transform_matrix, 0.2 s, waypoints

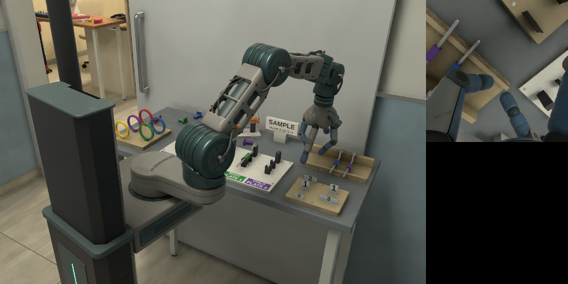R 549 -240 81, -1 3 -100, -17 98 3, 20, tips 0 -20 158, 124 0 138, 0 19 158, -124 0 138. Base. Camera -541 -725 682, 68 58 -45, 65 -76 1
matrix: -0.985 -0.174 -0.010 0.549 -0.175 0.984 0.028 -0.240 0.004 0.029 -1.000 0.081; gripper: 0.020; thumb: 0.000 -0.020 0.158; index: 0.124 0.000 0.138; middle: 0.000 0.019 0.158; ring: -0.124 0.000 0.138
base: 0.000 0.000 0.000

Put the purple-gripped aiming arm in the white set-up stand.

matrix: -0.985 -0.173 0.004 0.605 -0.173 0.984 0.051 -0.317 -0.013 0.049 -0.999 0.071; thumb: 0.000 -0.019 0.157; middle: 0.000 0.018 0.157; ring: -0.123 0.000 0.139
base: 0.000 0.000 0.001
